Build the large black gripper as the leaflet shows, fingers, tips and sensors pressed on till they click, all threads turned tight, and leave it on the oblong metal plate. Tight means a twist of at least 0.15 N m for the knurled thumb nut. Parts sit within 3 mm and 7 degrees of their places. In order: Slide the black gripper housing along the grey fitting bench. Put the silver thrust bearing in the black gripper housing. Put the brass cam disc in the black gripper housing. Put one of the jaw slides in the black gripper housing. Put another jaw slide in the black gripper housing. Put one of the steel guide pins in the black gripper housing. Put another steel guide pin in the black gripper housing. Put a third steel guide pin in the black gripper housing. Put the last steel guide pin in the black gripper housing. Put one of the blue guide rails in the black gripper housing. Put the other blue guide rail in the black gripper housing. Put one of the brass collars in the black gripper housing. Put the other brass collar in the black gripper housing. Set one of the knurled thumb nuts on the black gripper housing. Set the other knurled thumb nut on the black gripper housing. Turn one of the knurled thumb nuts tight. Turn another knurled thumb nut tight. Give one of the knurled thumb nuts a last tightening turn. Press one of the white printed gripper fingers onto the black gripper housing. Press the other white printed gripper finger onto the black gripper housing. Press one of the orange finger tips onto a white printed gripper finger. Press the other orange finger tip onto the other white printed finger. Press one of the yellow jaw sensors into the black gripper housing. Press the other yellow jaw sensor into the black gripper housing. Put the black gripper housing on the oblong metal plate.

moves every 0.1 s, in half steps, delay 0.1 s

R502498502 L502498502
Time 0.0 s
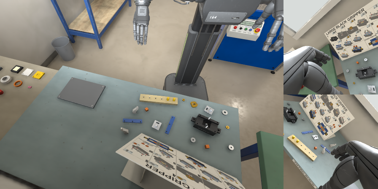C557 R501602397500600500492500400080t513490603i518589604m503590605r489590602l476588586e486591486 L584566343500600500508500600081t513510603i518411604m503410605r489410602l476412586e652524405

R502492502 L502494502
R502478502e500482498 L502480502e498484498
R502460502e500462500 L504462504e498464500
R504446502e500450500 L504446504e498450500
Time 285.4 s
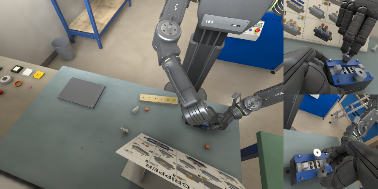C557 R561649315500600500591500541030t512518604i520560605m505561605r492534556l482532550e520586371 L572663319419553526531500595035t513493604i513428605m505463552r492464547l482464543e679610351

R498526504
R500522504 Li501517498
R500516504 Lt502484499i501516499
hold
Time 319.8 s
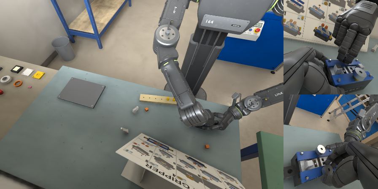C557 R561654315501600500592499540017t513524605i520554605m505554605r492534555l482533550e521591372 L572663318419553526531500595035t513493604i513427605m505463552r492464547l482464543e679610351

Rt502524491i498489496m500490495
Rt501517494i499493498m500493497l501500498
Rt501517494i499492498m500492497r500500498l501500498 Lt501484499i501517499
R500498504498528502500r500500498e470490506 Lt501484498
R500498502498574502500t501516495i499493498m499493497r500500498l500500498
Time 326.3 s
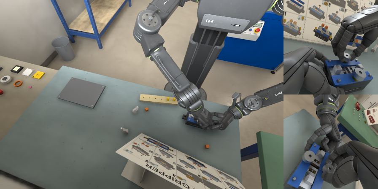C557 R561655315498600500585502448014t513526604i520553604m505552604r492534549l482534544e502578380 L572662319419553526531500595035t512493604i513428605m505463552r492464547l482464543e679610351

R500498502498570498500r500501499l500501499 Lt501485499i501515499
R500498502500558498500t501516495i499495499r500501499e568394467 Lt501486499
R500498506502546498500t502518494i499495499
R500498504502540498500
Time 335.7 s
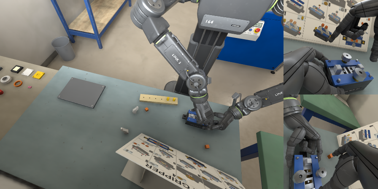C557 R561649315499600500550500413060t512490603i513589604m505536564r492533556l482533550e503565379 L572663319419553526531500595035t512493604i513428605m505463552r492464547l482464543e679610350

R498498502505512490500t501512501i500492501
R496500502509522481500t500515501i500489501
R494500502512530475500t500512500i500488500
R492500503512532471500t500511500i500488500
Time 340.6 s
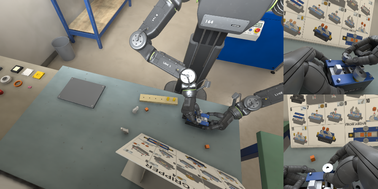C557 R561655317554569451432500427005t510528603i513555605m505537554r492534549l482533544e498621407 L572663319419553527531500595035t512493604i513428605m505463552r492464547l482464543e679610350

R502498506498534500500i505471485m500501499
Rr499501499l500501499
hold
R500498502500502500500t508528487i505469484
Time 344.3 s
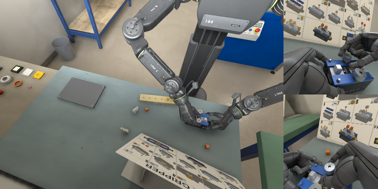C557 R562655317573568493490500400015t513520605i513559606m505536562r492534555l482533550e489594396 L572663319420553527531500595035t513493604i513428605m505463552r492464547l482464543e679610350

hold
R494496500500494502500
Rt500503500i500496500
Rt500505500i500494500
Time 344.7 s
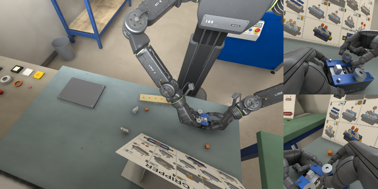C557 R560655316573568498497500400015t513520605i513558606m505536562r492534555l482533550e491586392 L572663319420553527531500595035t513493604i513428605m505463552r492464547l482464543e679610350

Rt500505500i500494500
Rt500505500i500498499
Rt500504500i500499499
Rt500507498i501488497
Rt502521491i504474490m500500498r500500498l500500498
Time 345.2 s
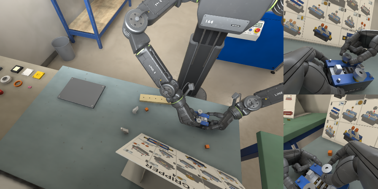C557 R560655316573569498497500400008t513525605i513556606m505536563r492534555l482533550e491586391 L572663319420553527531500595035t513493604i513428605m505463552r492464547l482464543e679610350

Rt504533482i508463480m500500497
R504500504500502498500t505536480i508462477r500500497l501500498
R507500508500514498500t505535481m500500497l501500498
R507500508500528500500t505534482i508463479m500500497r500500498e487598561
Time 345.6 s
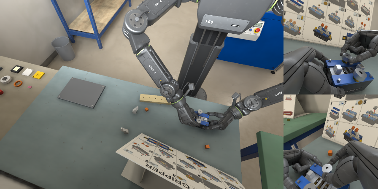C557 R560655316573568497495500400005t512527604i513554605m506536559r492533553l483533548e490589393 L572663319420553527531500595035t513493604i513428605m505463552r492464547l482464543e679610350

R501500510500540500500t505531484i508465481r500500498l500500498e494622575
R499500508500548500500t505528486i507466482m500500497r500500498l500500498e508618572
R499500508498550500500t506525488i507467484r500500498
R498500506498552500500t506523490i506469486m500500497r500500498l500501498
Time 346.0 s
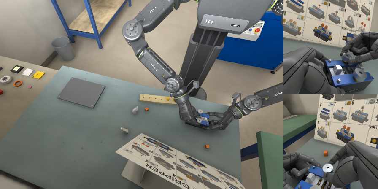C557 R561655317570568480472501404005t510528603i513555606m506537556r492533550l482533545e490607404 L572663319419553527531500595036t513494604i513428605m505463552r492464547l482464543e679610350

R498500506498550500500t506522491i505471487r500501498
R500500506498550500500t507520492i505472488m500501498
R500500506500550500500t507519493i504474489r500501499l500501499
R500500506500548500500t507518494i504475490m500501499r500501499
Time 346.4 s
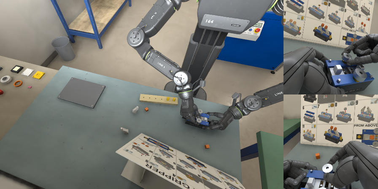C557 R561655317561569461446500416006t510528603i513555606m506537553r492534548l482534544e495619410 L572663319419553527531500595036t513494604i513428605m505463552r492464547l482464543e679610350

R500500504498536500500t507518493
R500500504t508520493i505474489l500501499e518518499
hold
Rt506520492r499501499
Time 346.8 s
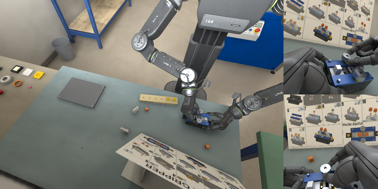C557 R560655317555568452434500425006t511527604i513553606m506538553r492535548l482535543e499623410 L572663319419553526531500595036t512494604i513428605m505463552r492464547l482464543e679610350

hold
Rt506522491i505475489
Rt503511497i502487496
Rt500499500i500499500r501500500
Ri500501500
Rt501498500i500501500
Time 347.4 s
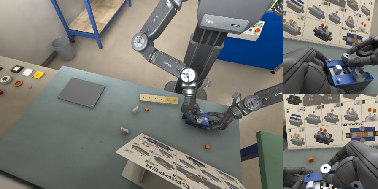C557 R560655317555568452434500425008t511525604i512555606m506538553r492536547l482535543e499623410 L572663319419553526531500595036t512494604i513428605m505463552r492464547l482464543e679610350

Rt501498500i500501499
Rt501497500i500502499
Rt501495500i500504499m500499503r500499503l500499503
Rt501496501m500500505
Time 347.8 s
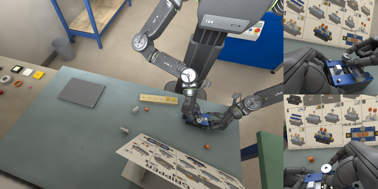C557 R560655317555568452434500425013t511522604i512558605m506537553r492535548l482535543e499623410 L572663319419553526531500595036t513494604i513428605m505463552r492464547l482464543e679610350

Ri500502500m500500505r500498504l501498505
Rm500500505r499499505l500499502
Rm500500504l501498503
Ri500499500m500499504
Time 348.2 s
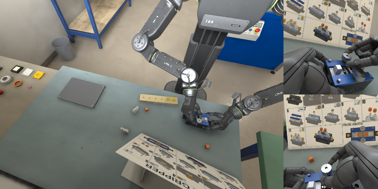C557 R560655317555568452434500425016t512520605i512560605m506537560r492533553l482533547e499623410 L572663319419553526531500595036t513494604i513428605m505463552r492464547l482464543e679610350

Rm499500502r500500502
Rl500500501
Rm500500501
hold
R500498502500498500500l500501501
R500500500500486500500
R498500500500474500500
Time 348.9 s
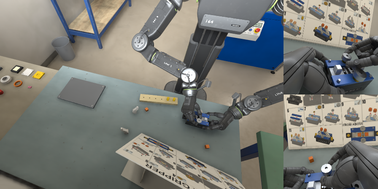C557 R561655317556568453435500424015t512520605i513559605m506536562r492533555l482533550e499623410 L572663319419553526531500595036t513494604i513428605m505463552r492464547l482464543e679610350

R498500498500464500500
R496498498500458500500
R498498498500456498500
R498496498500456498500
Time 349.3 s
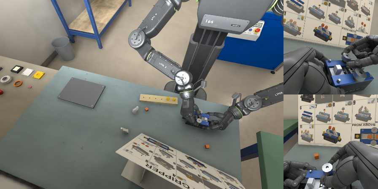C557 R561655317565569467454500411015t512520605i513559605m506536563r492533555l482533550e494617409 L572663319419553526531500595036t513494604i513428605m505463552r492464547l482464543e679610350

R498496498500458498500
R498496498500460500500
R496496498500472500500
hold
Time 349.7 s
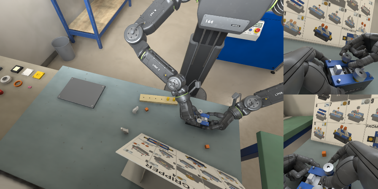C557 R561655316571568482475500403015t512520605i513559605m506536563r492533555l482533550e490607404 L572663319419553526531500595036t513494604i513428605m505463552r492464547l482464543e679610350

hold
R498498502t500504500i500498500
Rt500506500i500496500
R500498502
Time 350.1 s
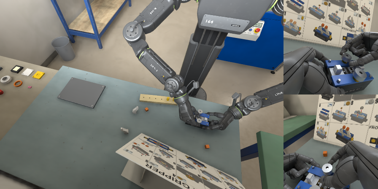C557 R560655316571568484477500403012t512523605i513558605m506536563r492533555l482533550e489606404 L572663319419553526531500595036t513494604i513428605m505463552r492464547l482464543e679610350

Rt500505500i500496500
Rt501507498i501494499
Rt502521492i503479493m500500498r500501498l500500498
Rt504533482i506467483m500500497r500500497
Rt505536480i507465480l501500498
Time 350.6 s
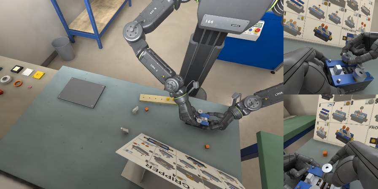C557 R561655316571568484477500403006t513527604i513555605m506536561r492534554l482533549e489606404 L572663319419553526531500595036t513494604i513428605m505463552r492464547l482464543e679610350

R500498502500502500500t505536479i508464479m500500497r500500498l501501498
R502498504500514500500m500500497r500500498
R504498506500530500500r500500498l500500498e516548523
R503498508500540500500t505535480i507465480m500500497r500500498l500500498
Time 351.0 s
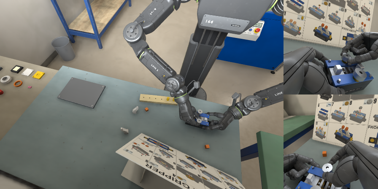C557 R561655316570568479471501404005t512528604i513555605m506536557r492534551l482534547e490609405 L572663319419553526531500595036t513494604i513428605m505463552r492464547l482464543e679610350

R503498508500546500500t506533482i507466481r500500498
R502500506498548500500t507531483i507466482m500500497r500500498l500500498
R502500506498550500500t507531484i506466482r500501498
R502500506498550500500m500501498l500501498
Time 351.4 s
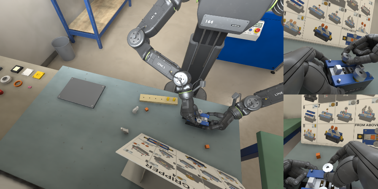C557 R561655317562568462447501415004t509529603i513556605m506537554r492534549l482534544e496620410 L572663319419553526531500595035t513493604i513428605m505463552r492464547l482464543e679610350

R502500506498548500500t509530485i506467483r500501499
R500500504498534500500r500501499 Lt501483498i501516499
R500500504498520500500 Li501517499
Rt510529486 Lt501483498
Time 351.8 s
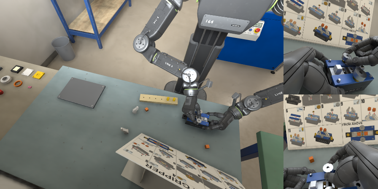C557 R561655317553568450431500428005t509530603i514556605m506538553r492535548l482535543e502626411 L572663319419553527531500595035t512493604i513428605m505463552r492464547l482464543e679610350

hold
hold
Rt509522491i504474489r500501499 Lt502480498i502521498
Rt503508498i501491498r500501500
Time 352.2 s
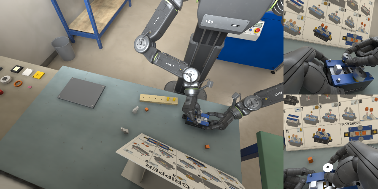C557 R561655317552568449430500429005t509529603i513556605m506538553r492535547l482535543e502626411 L572663319419553527531500595035t512493604i513428606m505463552r492464547l482464543e679610350

Rt500499500i501500500r500499500
Ri501501500r500499500 Lt502480497
Rt500499500i500502500 Lt502479497i501521497
Rt500498500i500502500
Rt500497500i500503500 Lt502480497
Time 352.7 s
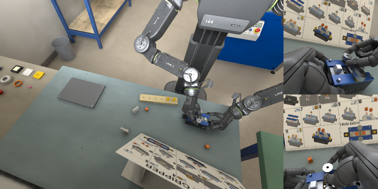C557 R561655317552568448430500429009t509526603i513559606m506537553r492535547l482535543e502626411 L572663319419553527531500595035t513493604i513428606m505463552r492464547l482464543e679610350

Rt500497500 Lt502482498i501519498
R500498502i500500499r500500501 Lt502484499i501517499
Rt502496500i500498499m500499504r500499503l500499501 Lt501486499i500514499
Rt502495501i500498500 Lt501487499i500513499
R500498502r500500502 Lt501486499i500514499
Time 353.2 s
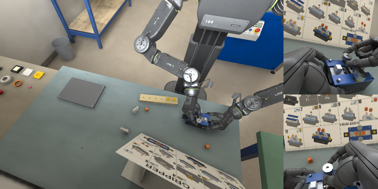C557 R561655317552568448429500429012t510524603i513560605m506537555r492534549l482534543e502626411 L572663319419553527531500595035t513493604i513428606m505463552r492464547l482464543e679610350

Rt501495500r500500501l500500501 Lt502485499i501515499
Rr500500501 Lt502484499i501516499
Rt500496500l500500501 Lt502483499
Rl500500501 Lt502483498i501517498
Lt502482498i501518498
R500498502500496500500l501500501 Lt502480498i501520498
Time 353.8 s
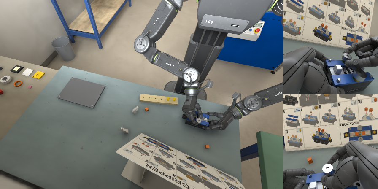C557 R561655317552568448430500429015t512520604i513559606m506536557r492534551l481534545e502626411 L572663319419553527531500595035t513493604i513428606m505463552r492464547l482464543e679610350

R500498502500486500500t499497501 Lt502481498i501518498
R498500500500478500500t498497501 Lt502482498i501517498
R498500500500472500500t498498500e470468496 Lt502483498
R498488506500472500500t498496500i499502500m500500502r500500502l500500501 Li501516499
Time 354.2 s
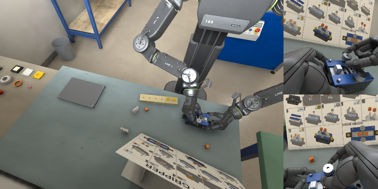C557 R561655317556568453436500423017t512518605i513559606m506536557r492534551l482534546e499624411 L572663319419553527531500595035t513493604i513428605m505463552r492464547l482464543e679610350

R501464518500472500500t499496500m500500504r500500503 Lt502484499i501515499
R507454534500474500500l500500502 Lt502485499i501514499
R514460551500476500500t501500500m500500503 Lt502486499
R516480555500476500500r500500502
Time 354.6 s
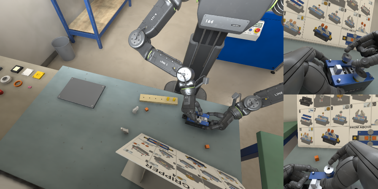C557 R562650320563568462448500414021t511515604i513561606m506536561r492534554l482534547e493618412 L572663319419553527531500595035t513493604i513428605m505463552r492464547l482464543e679610350

R514500547500476500500t501502500l500500501
R509510531500480500500t501501500
Rt501501500l500499502
R503504508
